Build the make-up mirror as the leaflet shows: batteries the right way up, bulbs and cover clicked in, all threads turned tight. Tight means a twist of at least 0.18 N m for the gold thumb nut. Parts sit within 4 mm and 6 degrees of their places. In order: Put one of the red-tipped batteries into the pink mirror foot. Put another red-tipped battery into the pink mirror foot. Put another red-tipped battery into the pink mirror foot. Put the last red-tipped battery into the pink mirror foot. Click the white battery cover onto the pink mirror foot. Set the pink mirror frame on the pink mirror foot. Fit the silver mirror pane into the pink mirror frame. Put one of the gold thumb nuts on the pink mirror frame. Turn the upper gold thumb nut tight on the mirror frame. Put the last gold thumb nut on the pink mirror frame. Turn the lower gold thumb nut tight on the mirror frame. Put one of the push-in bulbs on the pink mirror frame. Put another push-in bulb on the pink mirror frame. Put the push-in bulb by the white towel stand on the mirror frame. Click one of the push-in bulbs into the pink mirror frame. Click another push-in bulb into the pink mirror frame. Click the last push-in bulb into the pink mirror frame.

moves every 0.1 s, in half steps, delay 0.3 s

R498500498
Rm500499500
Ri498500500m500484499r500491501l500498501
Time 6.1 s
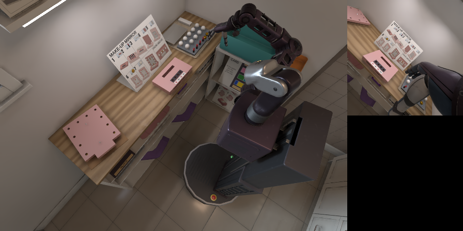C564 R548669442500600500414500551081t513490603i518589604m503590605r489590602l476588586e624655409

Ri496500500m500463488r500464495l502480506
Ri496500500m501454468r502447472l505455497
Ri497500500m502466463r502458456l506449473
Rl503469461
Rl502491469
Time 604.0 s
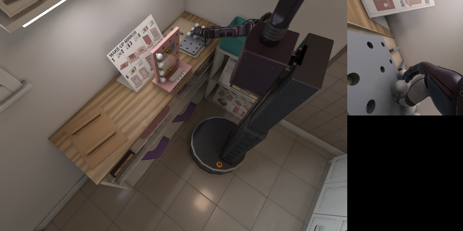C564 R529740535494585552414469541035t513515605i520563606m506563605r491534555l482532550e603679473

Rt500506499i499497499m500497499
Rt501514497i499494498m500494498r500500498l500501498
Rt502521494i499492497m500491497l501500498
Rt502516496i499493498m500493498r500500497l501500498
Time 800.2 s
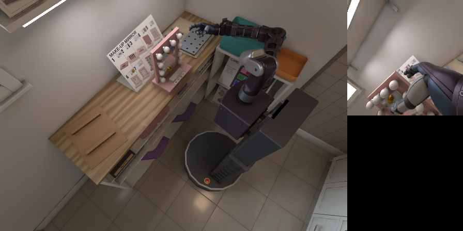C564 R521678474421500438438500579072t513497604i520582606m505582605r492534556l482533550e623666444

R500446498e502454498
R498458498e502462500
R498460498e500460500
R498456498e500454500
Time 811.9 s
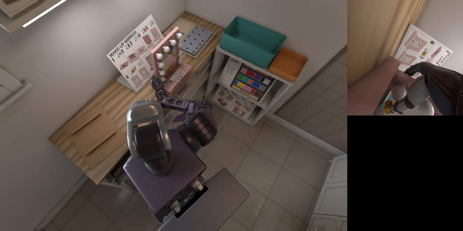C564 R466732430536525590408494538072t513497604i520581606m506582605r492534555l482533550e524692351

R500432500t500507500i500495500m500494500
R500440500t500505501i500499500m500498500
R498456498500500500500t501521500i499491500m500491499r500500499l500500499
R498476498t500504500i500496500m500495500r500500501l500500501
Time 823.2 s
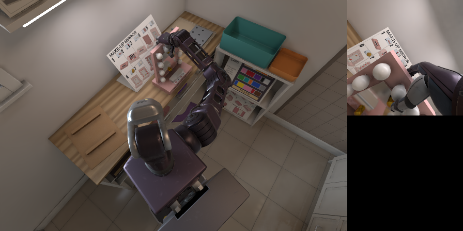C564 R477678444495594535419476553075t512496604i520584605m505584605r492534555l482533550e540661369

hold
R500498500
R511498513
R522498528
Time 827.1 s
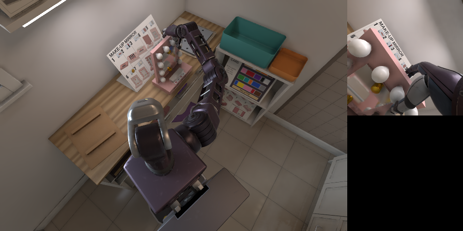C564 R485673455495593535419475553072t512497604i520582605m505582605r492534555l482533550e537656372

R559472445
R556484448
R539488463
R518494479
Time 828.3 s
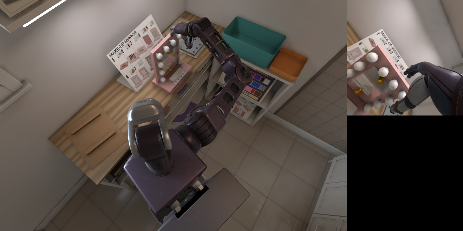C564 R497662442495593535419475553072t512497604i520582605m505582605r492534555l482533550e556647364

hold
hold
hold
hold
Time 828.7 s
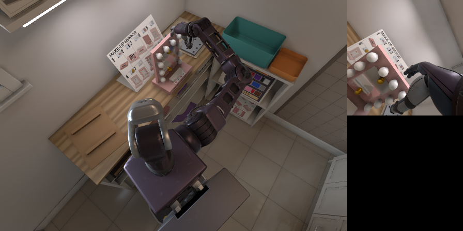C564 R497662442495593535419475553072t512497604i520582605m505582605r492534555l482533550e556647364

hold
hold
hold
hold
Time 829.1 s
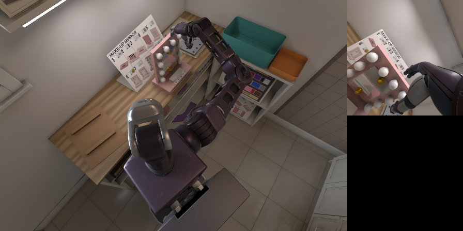C564 R497662442495593535419475553072t512497604i520582605m505582605r492534555l482533550e556647364

done
